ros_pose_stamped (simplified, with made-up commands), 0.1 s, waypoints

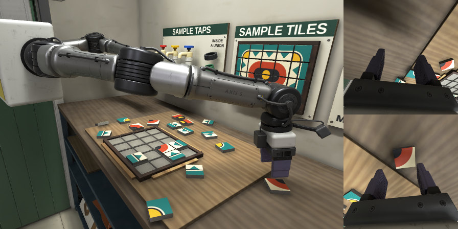R 334 -860 65, 8 -9 -99, -76 -66 0, 60. L 462 -133 124, 0 0 -100, 0 -100 0, 60. Base. Camera -188 -984 352, 69 65 -32, 69 -72 2
right_pose: {position: {x: 0.3335, y: -0.8603, z: 0.0650}, orientation: {x: 0.908, y: -0.414, z: 0.054, w: 0.027}}
right_gripper: {position: 0.0599}
left_pose: {position: {x: 0.4615, y: -0.1333, z: 0.1240}, orientation: {x: 1.000, y: 0.000, z: 0.001, w: 0.000}}
left_gripper: {position: 0.0600}
base: {forward: 0.0000, left: 0.0000, turn_left: 0.000}

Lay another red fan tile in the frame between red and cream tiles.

right_pose: {position: {x: 0.3361, y: -0.8769, z: 0.0529}, orientation: {x: 0.901, y: -0.429, z: 0.061, w: 0.031}}
left_pose: {position: {x: 0.4612, y: -0.1328, z: 0.1239}, orientation: {x: 1.000, y: 0.000, z: 0.000, w: 0.000}}
